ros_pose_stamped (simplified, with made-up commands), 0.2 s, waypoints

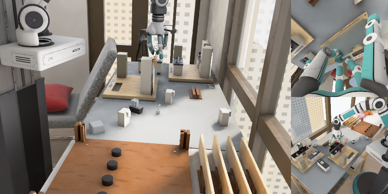R 465 375 190, -3 3 -100, -96 -28 2, 4, tips 0 -9 146, 99 -32 140, 6 8 148, -6 8 147, -92 -30 144. Base. Camera 927 -974 518, -33 87 -37, 93 36 4
pose: {position: {x: 0.4653, y: 0.3749, z: 0.1896}, orientation: {x: -0.799, y: 0.601, z: 0.022, w: 0.003}}
gripper: {position: 0.0036}
thumb: {thumb_x: 0.0000, thumb_y: -0.0091, thumb_z: 0.1461}
index: {index_x: 0.0995, index_y: -0.0324, index_z: 0.1403}
middle: {middle_x: 0.0062, middle_y: 0.0080, middle_z: 0.1477}
ring: {ring_x: -0.0061, ring_y: 0.0081, ring_z: 0.1471}
little: {little_x: -0.0924, little_y: -0.0300, little_z: 0.1441}
base: {forward: 0.0000, left: 0.0000, turn_left: 0.000}

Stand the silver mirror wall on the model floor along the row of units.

pose: {position: {x: 0.4638, y: 0.3747, z: 0.1894}, orientation: {x: -0.799, y: 0.600, z: 0.021, w: 0.004}}
gripper: {position: 0.0000}
thumb: {thumb_x: 0.0000, thumb_y: 0.0016, thumb_z: 0.1396}
index: {index_x: 0.0997, index_y: -0.0325, index_z: 0.1405}
middle: {middle_x: -0.0002, middle_y: 0.0000, middle_z: 0.1417}
ring: {ring_x: 0.0016, ring_y: -0.0012, ring_z: 0.1401}
little: {little_x: -0.0930, little_y: -0.0304, little_z: 0.1436}
base: {forward: 0.0003, left: 0.0000, turn_left: 0.000}
